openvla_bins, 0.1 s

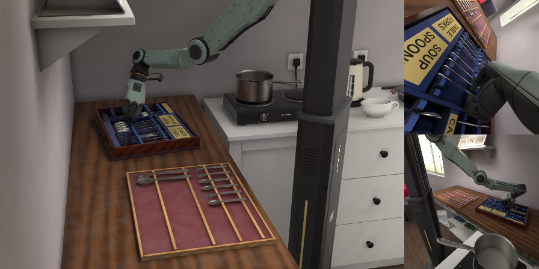R -293 -60 2094, -32 86 39, 10 44 -89, 4, tips 23 40 129, 24 73 130, 8 53 82, -14 50 73. Base. Camera 813, 0 -92 -39

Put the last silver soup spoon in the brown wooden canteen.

127 128 128 128 128 128 9 128 128 128 128 128 128 128 128 127 128 127 129 128 128 128
